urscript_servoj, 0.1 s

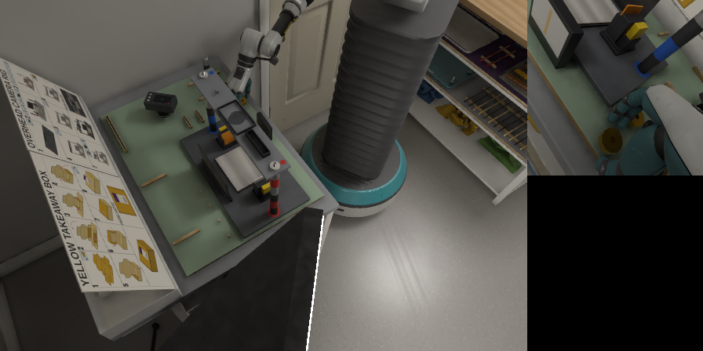R joints -9 32 97 27 -51 9, 409 -409 827, 0 1 -100, 100 -6 0, 45, tips 15 17 124, 24 77 126, 6 77 125, -10 40 66, -21 39 60. Torso joints 447. Base. Camera 1266 156 1948, -46 -26 -85, -48 88 -1
servoj([-0.1511, 0.5635, 1.6931, 0.4638, -0.8818, 0.1599])
rq_move(136)
set_thumb([0.015, 0.017, 0.124])
set_index([0.024, 0.077, 0.126])
set_middle([0.006, 0.077, 0.125])
set_ring([-0.010, 0.040, 0.066])
set_little([-0.021, 0.039, 0.060])
set_torso([0.447])
set_base([0.000, 0.000, 0.0000])

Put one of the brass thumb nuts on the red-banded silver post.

servoj([-0.1502, 0.5627, 1.6931, 0.4625, -0.8824, 0.1599])
rq_move(154)
set_thumb([0.015, 0.022, 0.124])
set_index([0.024, 0.072, 0.126])
set_middle([0.006, 0.073, 0.125])
set_base([0.000, 0.000, -0.0005])
